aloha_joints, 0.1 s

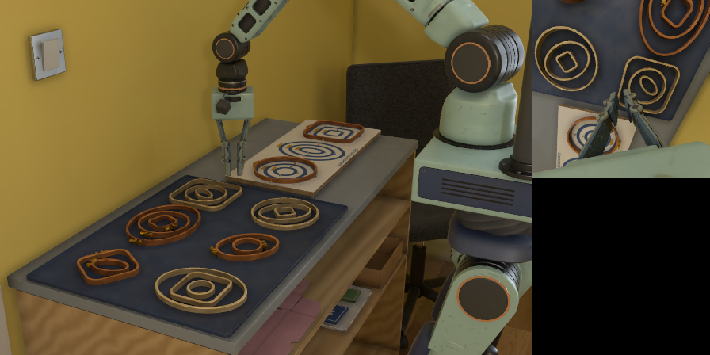R joints 15 51 12 90 -14 41 64, 575 -66 87, 0 0 -100, 87 49 0, 14. Torso joints 433. Base. Camera -181 1297 693, 41 -83 -38, -90 -44 0
[0.268, 0.885, 0.212, 1.568, -0.250, 0.717, 1.117, 0.10, 0.433, 0.000, 0.000, 0.000]

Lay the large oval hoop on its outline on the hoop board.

[0.187, 0.909, 0.236, 1.528, -0.276, 0.739, 1.078, 0.10, 0.433, 0.000, 0.000, 0.000]
